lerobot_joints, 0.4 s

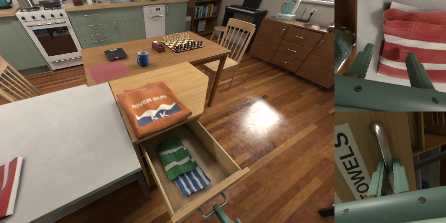R joints 17 54 -94 103 -69 -68 55, 279 -195 634, 84 41 -35, -31 -17 -93, 12. L joints 81 120 -102 122 98 -65 -42, 227 551 807, 6 3 -100, 90 43 7, 55. Torso joints 248. Base. Head 0 46. Camera 185 0 1284, 70 0 -72, 0 -100 0
{"right_j1.pos": 16.7, "right_j2.pos": 54.2, "right_j3.pos": -94.4, "right_j4.pos": 102.9, "right_j5.pos": -69.1, "right_j6.pos": -68.0, "right_j7.pos": 54.6, "right_grip.pos": 11, "left_j1.pos": 80.9, "left_j2.pos": 119.7, "left_j3.pos": -102.1, "left_j4.pos": 121.6, "left_j5.pos": 97.9, "left_j6.pos": -65.5, "left_j7.pos": -42.3, "left_grip.pos": 50, "t1.pos": 248.3, "forward.pos": 0.0, "left.pos": 0.0, "turn_left.pos": 0.0, "pan.pos": 0.0, "tilt.pos": 45.8}

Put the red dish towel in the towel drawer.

{"right_j1.pos": 16.8, "right_j2.pos": 53.9, "right_j3.pos": -94.3, "right_j4.pos": 102.6, "right_j5.pos": -69.2, "right_j6.pos": -68.0, "right_j7.pos": 54.8, "right_grip.pos": 6, "left_j1.pos": 82.6, "left_j2.pos": 116.7, "left_j3.pos": -107.7, "left_j4.pos": 119.2, "left_j5.pos": 93.4, "left_j6.pos": -61.5, "left_j7.pos": -41.7, "left_grip.pos": 50, "t1.pos": 249.2, "forward.pos": 0.0, "left.pos": 0.0, "turn_left.pos": 0.0, "pan.pos": 0.1, "tilt.pos": 45.8}
